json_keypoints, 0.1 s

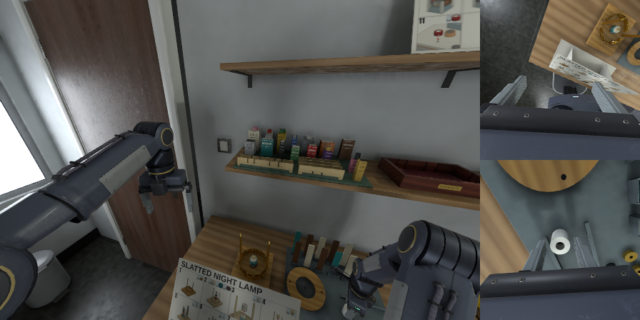R 373 -447 809, 0 0 -100, 80 -60 0, 46. L 457 185 1260, 0 0 -100, 0 -100 0, 110. Base. Camera 65 -6 1591, 91 -5 -41, -5 -100 0
{"right": {"points": [373.1, -447.7, 929.4, 346.3, -427.8, 809.5, 399.3, -467.1, 809.3]}, "left": {"points": [457.0, 184.8, 1380.2, 456.8, 119.8, 1260.2, 456.8, 249.8, 1260.3]}, "base": [0.0, 0.0, 0.000]}

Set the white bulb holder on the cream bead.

{"right": {"points": [372.8, -447.8, 919.0, 355.5, -434.8, 799.0, 390.0, -460.5, 799.0]}, "left": {"points": [456.9, 184.8, 1380.3, 456.7, 119.8, 1260.3, 456.7, 249.8, 1260.3]}, "base": [0.1, 0.0, 0.001]}
